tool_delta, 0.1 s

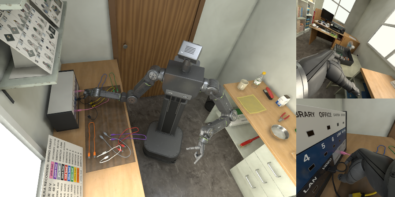R -485 1192 1006, -62 76 -16, -25 0 97, 20, tips 13 18 104, 12 65 105, 5 36 62, -8 33 55, -18 33 50. L 372 1081 442, -86 37 -34, -40 -11 91, 61, tips 13 11 103, 13 -88 104, 5 -37 62, -8 -34 56, -18 -32 50. Base. Camera 1282, 6 76 65, 100 -8 0

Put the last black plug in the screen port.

R501499453500500500497t500500500i500495501m500500500r500500500l500500500 L500499500500500500499t500500500i500499500m500500500r500500500l500500500 B500500500
